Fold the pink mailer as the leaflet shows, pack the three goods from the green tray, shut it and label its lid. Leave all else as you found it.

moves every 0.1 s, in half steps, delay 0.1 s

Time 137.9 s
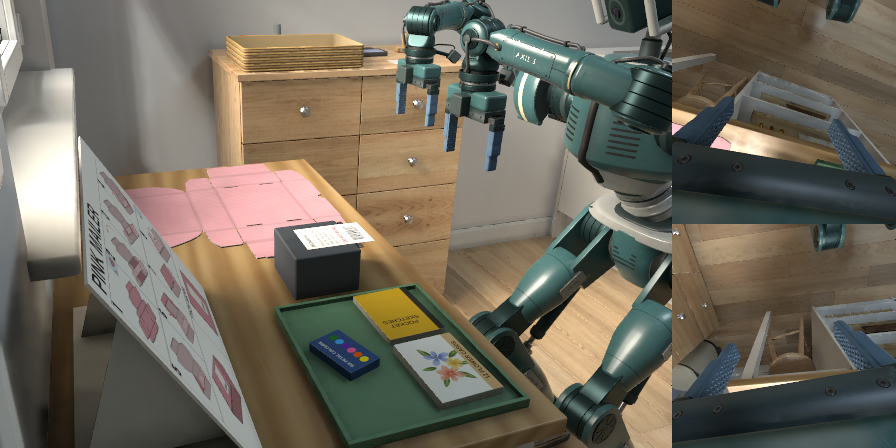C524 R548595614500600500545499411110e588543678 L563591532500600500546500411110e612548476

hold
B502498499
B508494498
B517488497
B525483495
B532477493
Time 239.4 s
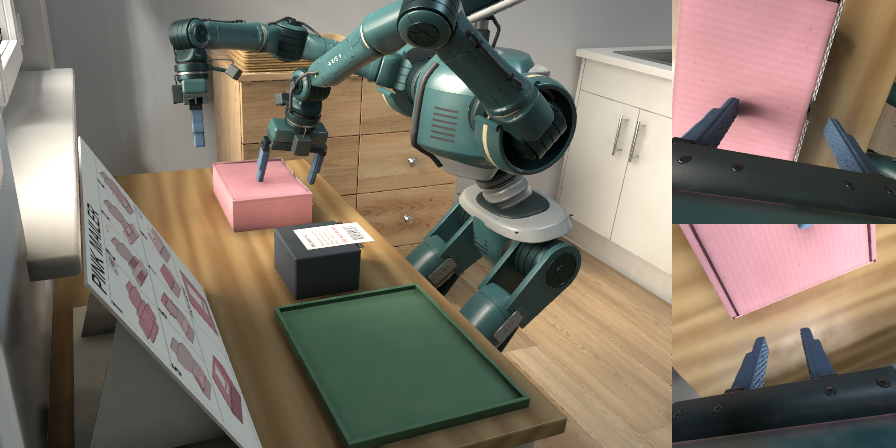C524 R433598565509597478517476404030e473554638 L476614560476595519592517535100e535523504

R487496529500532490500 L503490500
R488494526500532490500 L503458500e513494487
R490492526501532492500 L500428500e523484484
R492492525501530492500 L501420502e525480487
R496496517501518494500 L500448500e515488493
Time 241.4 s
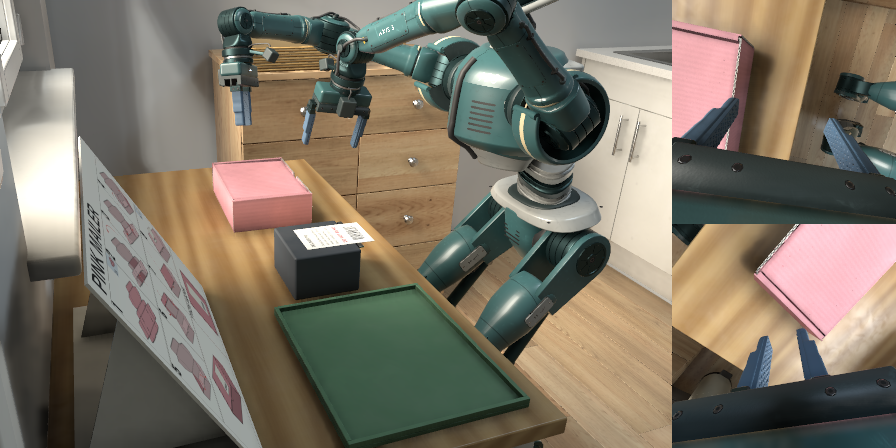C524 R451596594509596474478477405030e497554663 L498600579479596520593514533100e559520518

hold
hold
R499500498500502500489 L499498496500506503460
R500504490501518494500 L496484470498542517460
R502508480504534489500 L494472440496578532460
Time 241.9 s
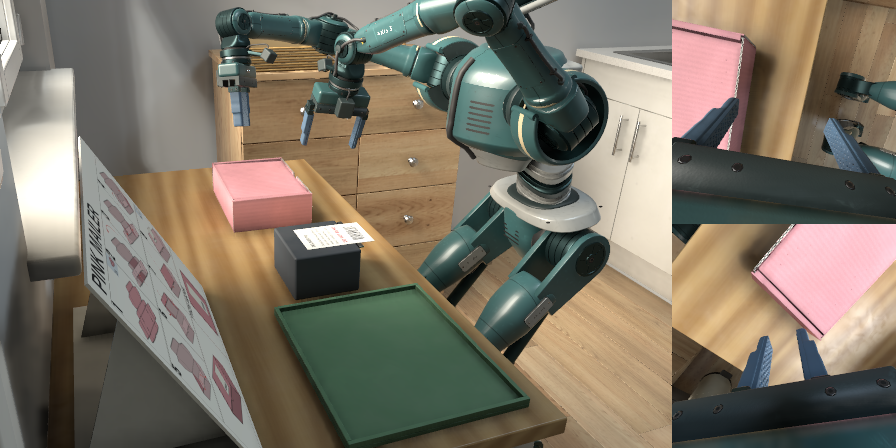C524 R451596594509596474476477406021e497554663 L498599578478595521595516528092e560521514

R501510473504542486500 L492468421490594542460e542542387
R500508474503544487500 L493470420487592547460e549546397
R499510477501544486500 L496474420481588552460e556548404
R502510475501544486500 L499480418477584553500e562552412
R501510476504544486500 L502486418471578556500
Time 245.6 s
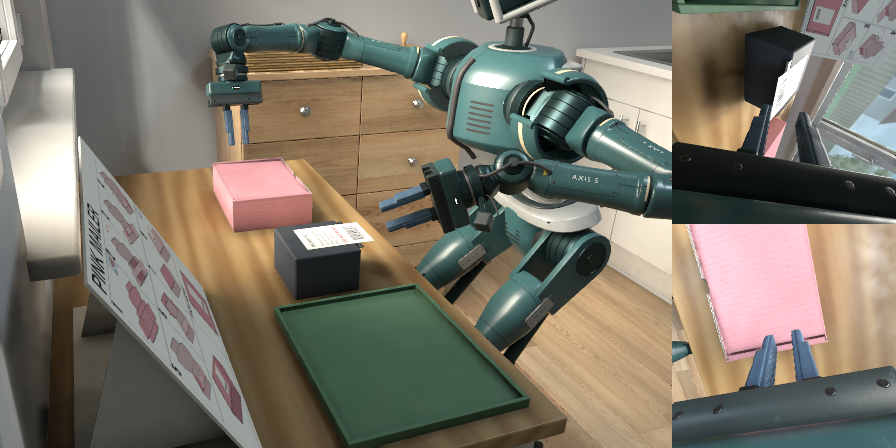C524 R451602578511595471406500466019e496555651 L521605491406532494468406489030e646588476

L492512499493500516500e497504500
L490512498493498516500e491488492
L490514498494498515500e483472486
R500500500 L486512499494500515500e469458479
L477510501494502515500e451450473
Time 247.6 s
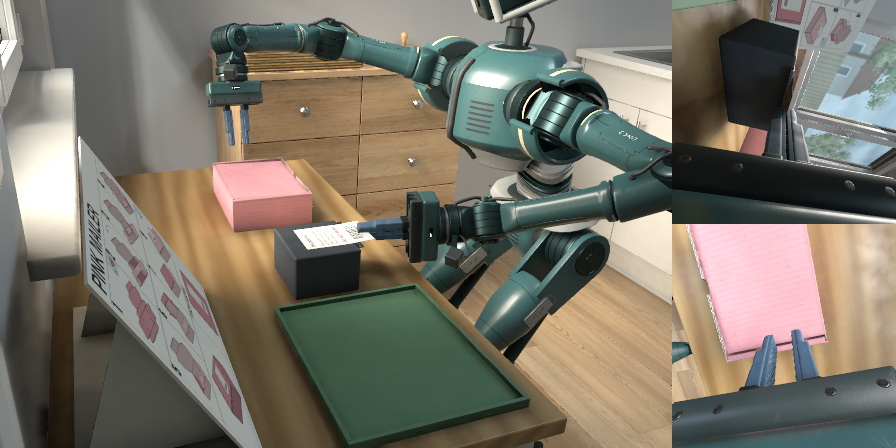C524 R451602578511595471406500466019e496555651 L511609491401507492493400499000e630575469

L497444505
L492442515
L477456535e467482491
Re502494499 L456472563502500499500e418474482
L441484585
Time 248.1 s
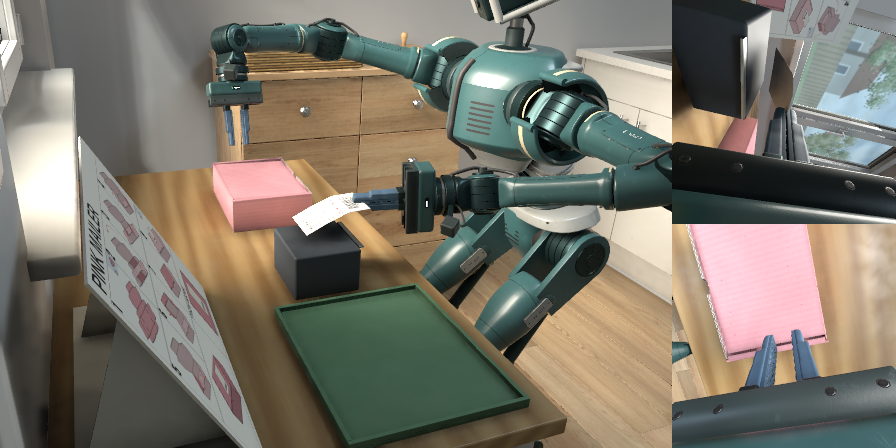C524 R451603578511595471406500466019e496555651 L507596497401507492493400500000e626573468

L428494607503500497500
L424494612
L428492604502500499500e338470528
L431494604502502499500e348472543
L428492604e357478559
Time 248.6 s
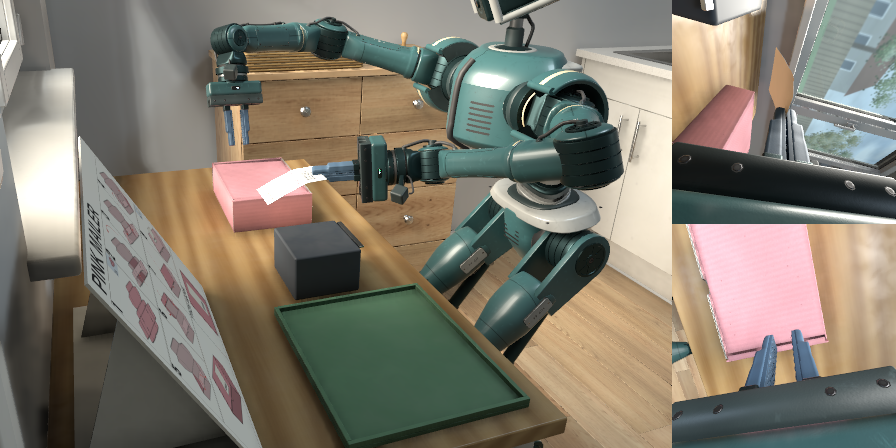C524 R451602578511595471406500466019e496555651 L487595525401509493491400498000e584565471

L431494604502500499500e372486565
L435498603e384492576
L447502602502502499500
L463510596
L478518589
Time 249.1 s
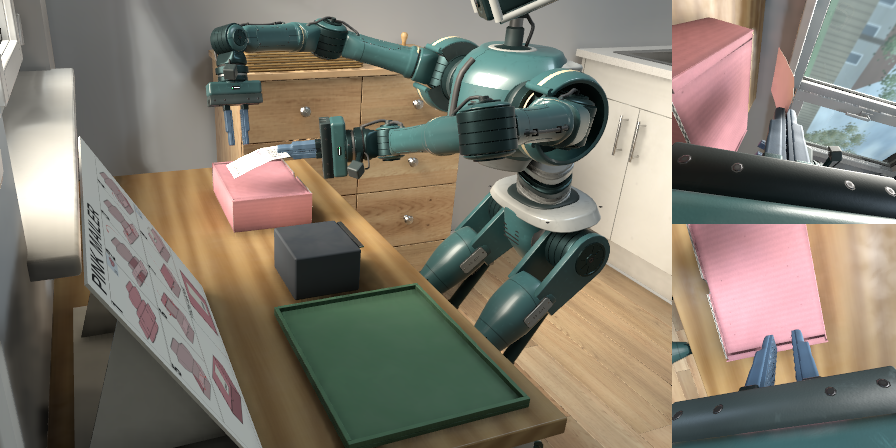C524 R451602578510595471406500466019e496555651 L472595551401510493491401496000e555565490

L491526583e441518567
L499532571500500497500
L504536551502500493500
L504538530504500489500
L506534513504500489500
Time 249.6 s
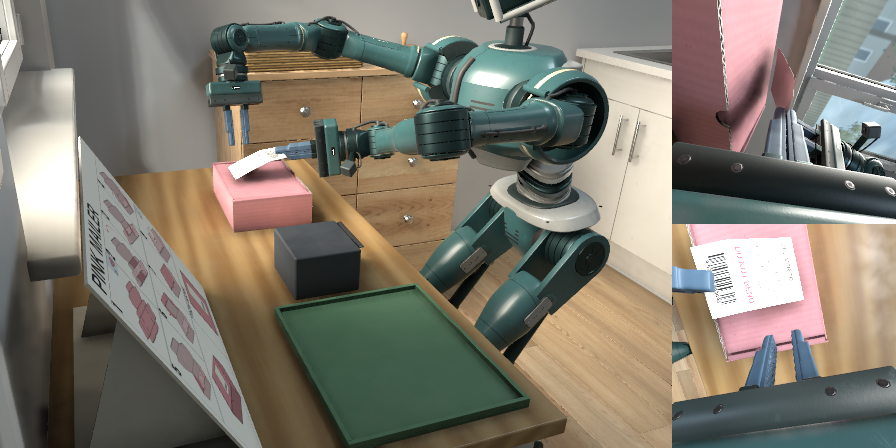C524 R451602578511595471406500466019e496554651 L471603567401514493486401495000e544570503

L507530505502500490500
L504522502502500493500
L503514500503502495500
L503506500
L502502499
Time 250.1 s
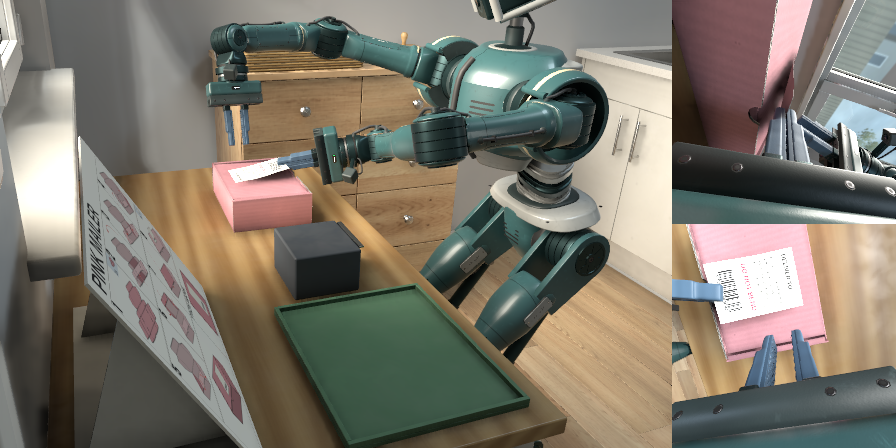C524 R451602578511595471406500466019e496554651 L472608568402520494480402493000e544572502

hold
hold
R501504470 L497498500
R505508441 L496498501
R514514429 L493496501
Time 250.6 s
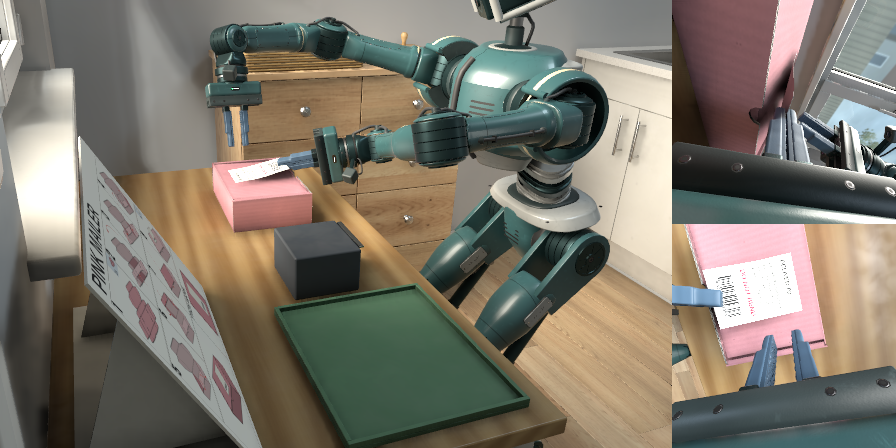C524 R452603572511595471406500466019e496555645 L472608568402520494480402493000e544572502

R517516439
R516522453 L497500503
R512528467 L498504501
R504532483
R501530494
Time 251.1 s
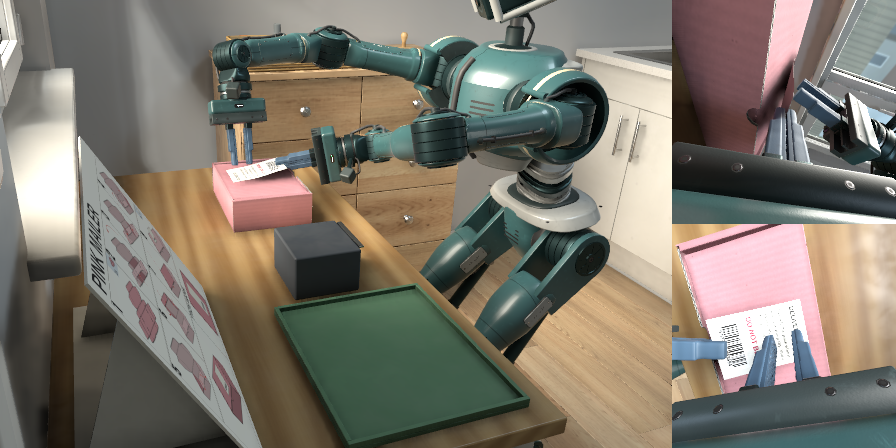C524 R455609561511595471406500466019e497559637 L471608569402520494480402493000e544573503

R500530500
R500528503
R498524501 L499500498
hold
hold
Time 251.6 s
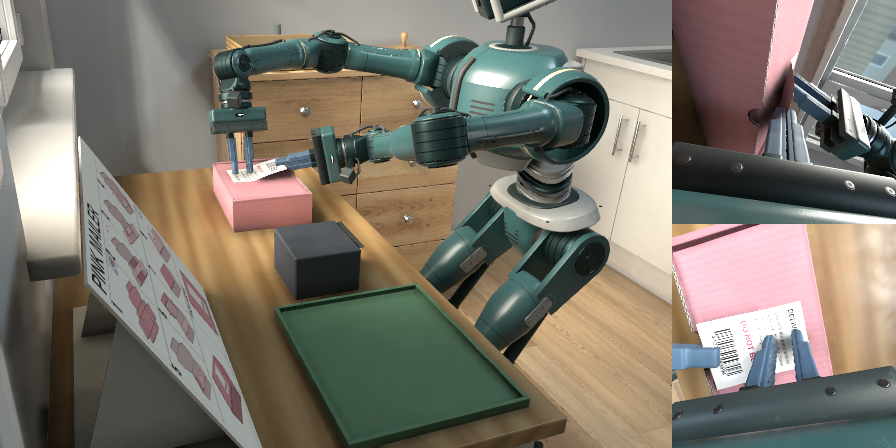C524 R455612561511595470406500466019e496561637 L471609569402520494480402493000e544573503

L499494498500498500514
L504490499e500490500
R498522501503500500500 L528492500e502490499
R498518501e500500497 L557498500e507494489
R497500503e502490496 L563494482e518494472
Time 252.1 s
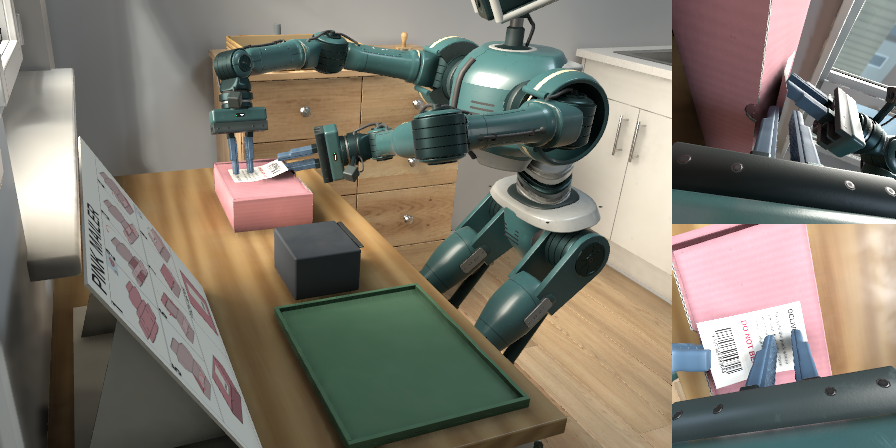C524 R456612561510595470406500466019e496560637 L477607569402520494480402493014e544571502

R501478504 L545490457500500500500e531488456
R523464509 L526486444e541484446
R551464518 L515482440e545482447
R563490523 L504486439e546484452
R559510521 L500486438e550484451
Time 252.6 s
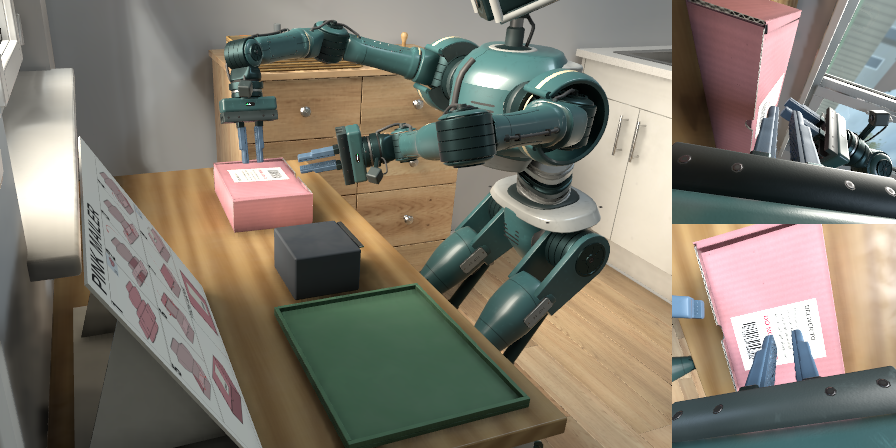C524 R464607564510595471406500466019e496554646 L484604555402520494480402493014e555567489

R539526512 L500484438e553484454
R514534504 L500484438e555488457
R501534502 L499484439e556488458
R498528501 L500484443e551490468
R500518500 L499490464e532492482
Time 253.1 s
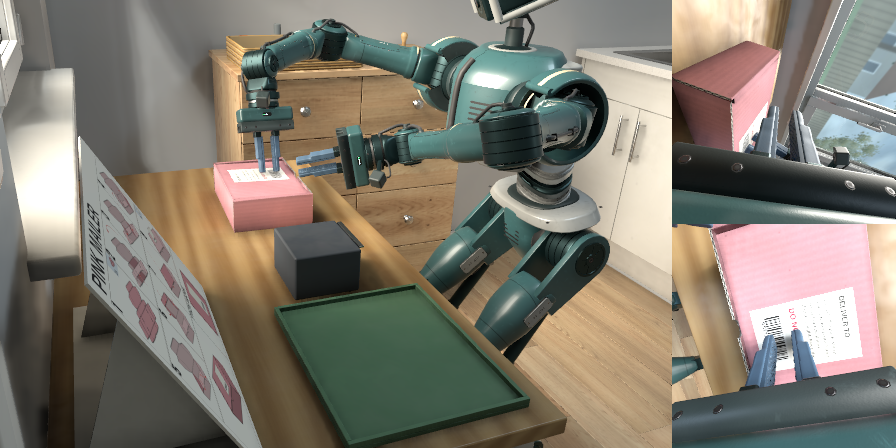C524 R469613566510595470406499466019e496556651 L484599539402520494480402493014e569564478

L498500486
hold
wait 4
L496502498
hold
hold
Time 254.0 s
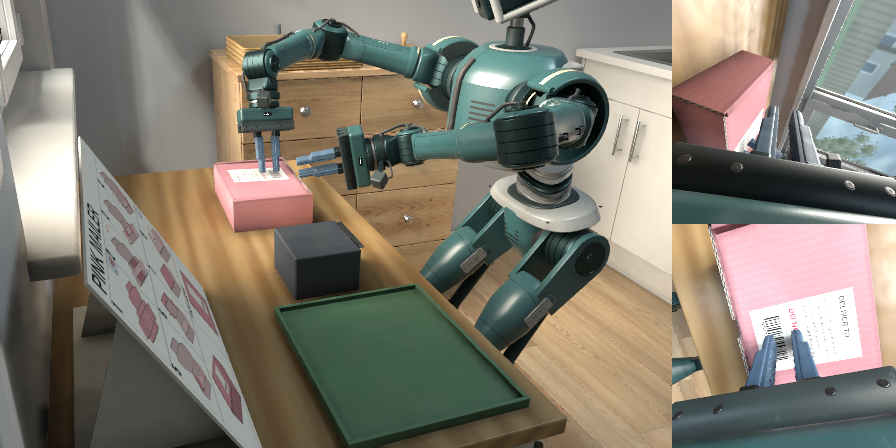C524 R469613566510595470406499466019e496556651 L484599537402520494480402493014e571563477

hold
R500492500502500499531 L505490488500500500531
R498466504 L512478477
R487442529 L515470472
R476436559 L517468473
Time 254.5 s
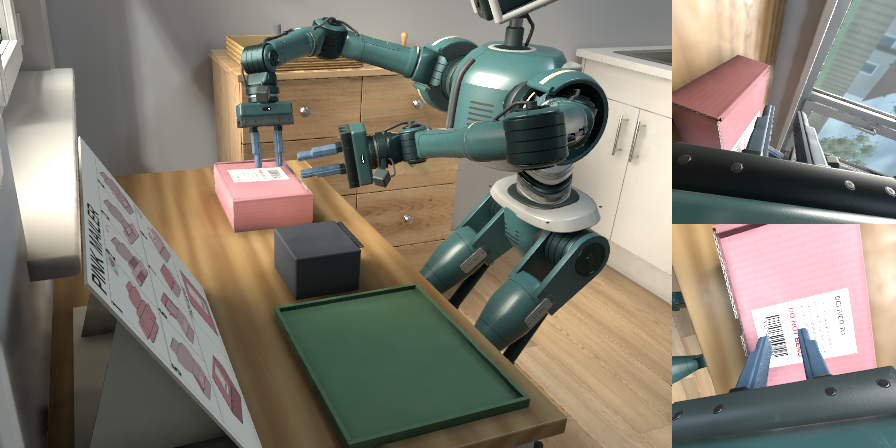C524 R468606568510595471406499466041e496553652 L486595533402520494480402493033e576562474

R465438576 L517470473
R463438580 L515472472
R464438582e512478542 L517470470
R467444577e511478532 L515472474
R478464549500498500500 L510484484
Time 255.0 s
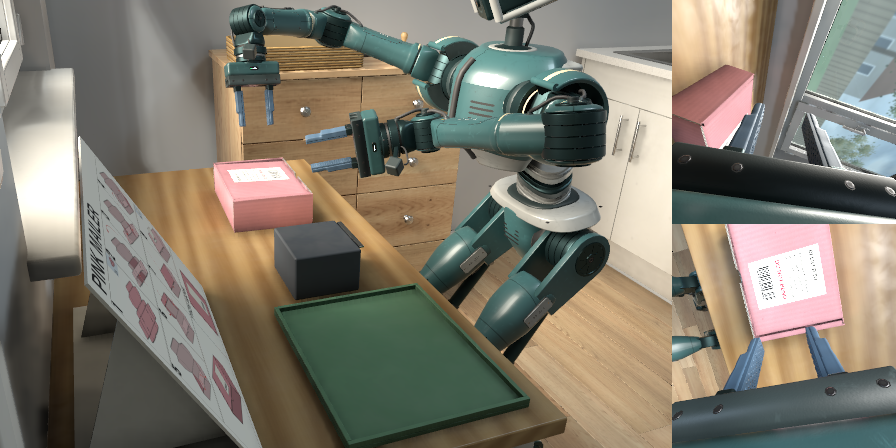C524 R458590589510595471406499467050e499548664 L490587526402520494480402493045e588559470

R493490516 L503496495
hold
hold
R500500500
R500500500
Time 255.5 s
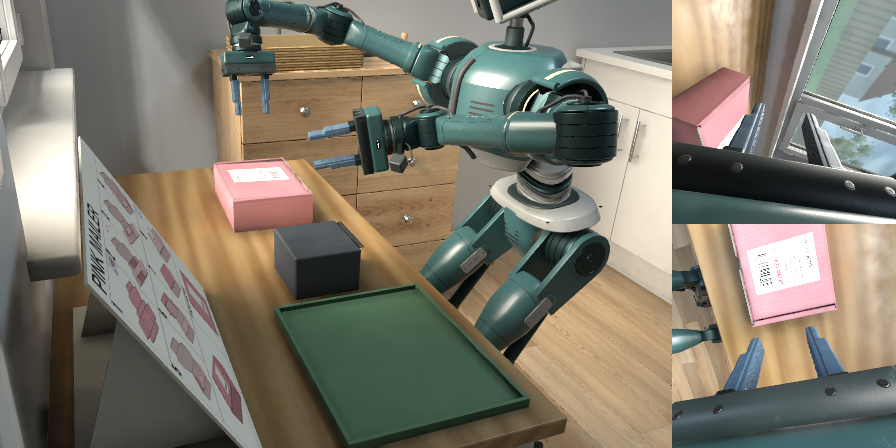C524 R457589591510595471406500466050e499548665 L491587525402520494480402493045e589559470

L500500500
hold
hold
hold
hold
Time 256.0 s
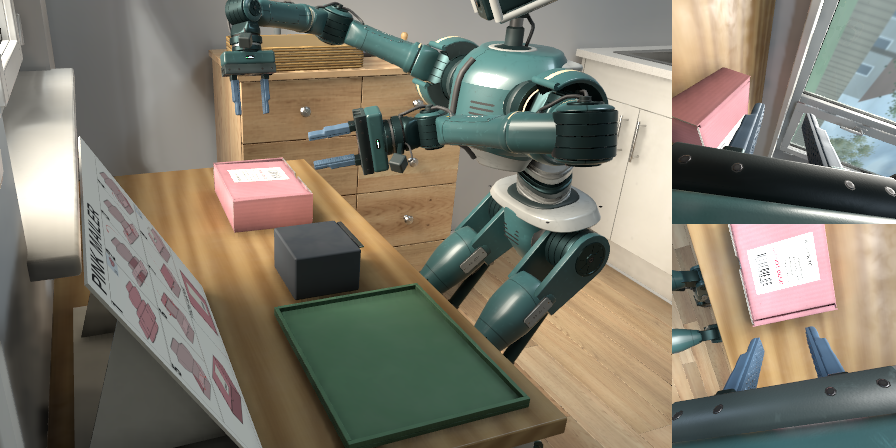C524 R457589591510595471406500466050e499548665 L491587525402520494480402493045e589559470

done
